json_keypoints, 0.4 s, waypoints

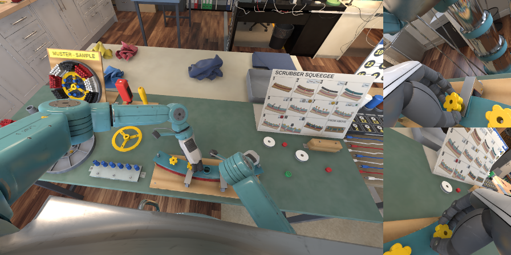R 349 -154 92, 3 -3 -100, 69 -72 4, 24, tips 19 27 124, 24 65 125, 5 68 125. L 333 42 92, -2 -3 -100, 72 69 -3, 22, tips 14 -29 124, 25 -69 126, 6 -63 124. Base. Camera 96 10 682, 57 8 -82, 14 -99 0
{"right": {"points": [345.5, -150.8, 212.3, 333.5, -138.1, 91.5, 363.9, -169.8, 93.2], "thumb": [18.8, 27.3, 124.0], "index": [24.0, 64.6, 125.0], "middle": [5.4, 67.8, 124.9]}, "left": {"points": [335.7, 45.3, 212.0, 348.2, 56.9, 91.4, 317.7, 27.6, 92.8], "thumb": [14.1, -28.6, 123.9], "index": [24.6, -68.6, 125.9], "middle": [5.8, -63.2, 124.1]}, "base": [0.0, 0.0, 0.000]}

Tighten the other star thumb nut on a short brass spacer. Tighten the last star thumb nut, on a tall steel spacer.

{"right": {"points": [344.8, -152.5, 211.2, 328.1, -135.2, 90.3, 367.9, -176.0, 92.4], "thumb": [14.7, 20.1, 123.8], "index": [23.7, 73.0, 125.1], "middle": [5.5, 72.9, 125.0]}, "left": {"points": [333.1, 45.3, 211.9, 350.9, 62.8, 91.0, 309.4, 22.8, 92.9], "thumb": [14.9, -21.4, 123.9], "index": [23.7, -72.6, 125.9], "middle": [6.7, -74.9, 125.1]}, "base": [0.1, 0.0, 0.000]}
